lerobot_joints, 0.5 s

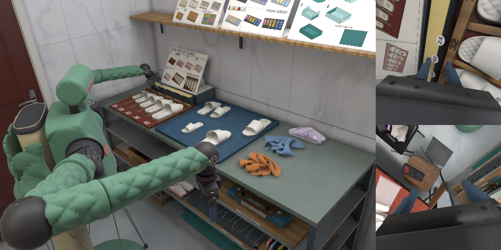R joints 22 114 -16 125 113 -83 26, 491 -552 275, 0 0 -100, 0 100 0, 110. L joints 85 103 -91 86 -97 52 -75, 550 1021 102, 48 27 -83, -73 -41 -55, 36. Torso joints 591. Base. Camera 296 -1325 1043, 17 86 -49, 97 -23 -8
{"right_j1.pos": 21.9, "right_j2.pos": 114.3, "right_j3.pos": -16.3, "right_j4.pos": 125.3, "right_j5.pos": 112.7, "right_j6.pos": -82.9, "right_j7.pos": 25.8, "right_grip.pos": 100, "left_j1.pos": 84.6, "left_j2.pos": 103.1, "left_j3.pos": -90.5, "left_j4.pos": 85.6, "left_j5.pos": -96.6, "left_j6.pos": 51.5, "left_j7.pos": -74.8, "left_grip.pos": 33, "t1.pos": 590.9, "forward.pos": 0.0, "left.pos": 0.0, "turn_left.pos": 0.0}

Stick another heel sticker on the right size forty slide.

{"right_j1.pos": 21.5, "right_j2.pos": 114.2, "right_j3.pos": -16.0, "right_j4.pos": 125.2, "right_j5.pos": 112.6, "right_j6.pos": -82.9, "right_j7.pos": 25.9, "right_grip.pos": 100, "left_j1.pos": 86.6, "left_j2.pos": 108.5, "left_j3.pos": -96.8, "left_j4.pos": 93.0, "left_j5.pos": -113.5, "left_j6.pos": 28.2, "left_j7.pos": -60.4, "left_grip.pos": 33, "t1.pos": 591.5, "forward.pos": 0.0, "left.pos": 0.0, "turn_left.pos": -0.1}
